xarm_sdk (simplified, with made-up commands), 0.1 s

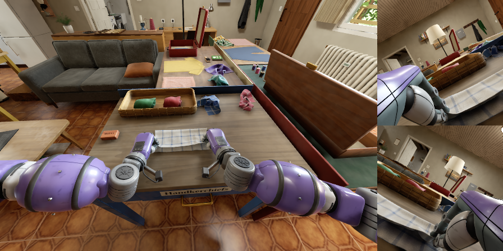R 511 -110 834, 54 14 -83, 84 0 55, 0, tips 13 42 124, 23 50 125, 4 49 126, -12 47 122. L 511 103 834, 54 -14 -83, -84 0 -54, 0, tips 13 -41 125, 22 -48 125, 4 -48 126, -12 -47 122. Base. Head -5 45. Camera 182 -7 1264, 70 -6 -71, -9 -100 0
right.set_servo_cartesian([510.6, -110.1, 834.0, 146.6, -6.6, 94.4])
right.set_gripper_position(0)
right.move_thumb(13.4, 42.4, 124.4)
right.move_index(23.1, 49.6, 125.5)
right.move_middle(4.0, 49.4, 125.5)
right.move_ring(-12.2, 46.6, 121.9)
left.set_servo_cartesian([511.4, 103.5, 834.2, -146.7, -6.9, -94.5])
left.set_gripper_position(0)
left.move_thumb(13.3, -40.7, 124.8)
left.move_index(21.7, -48.3, 125.0)
left.move_middle(3.9, -48.3, 126.3)
left.move_ring(-12.5, -46.6, 121.6)
base.move(0.0, 0.0, 0.0)
head.move(-5.0, 45.0)

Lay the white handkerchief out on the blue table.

right.set_servo_cartesian([512.7, -111.4, 828.1, 146.7, -6.6, 94.4])
right.move_thumb(17.4, 60.1, 117.3)
right.move_index(19.4, 38.4, 120.7)
right.move_middle(4.5, 44.6, 123.4)
right.move_ring(-12.2, 47.5, 122.0)
left.set_servo_cartesian([513.5, 103.3, 828.3, -146.7, -6.9, -94.5])
left.set_gripper_position(5)
left.move_thumb(16.6, -60.2, 117.7)
left.move_index(19.8, -37.5, 120.7)
left.move_middle(4.6, -42.0, 122.8)
base.move(0.2, 0.0, 0.0)
head.move(-5.0, 45.2)
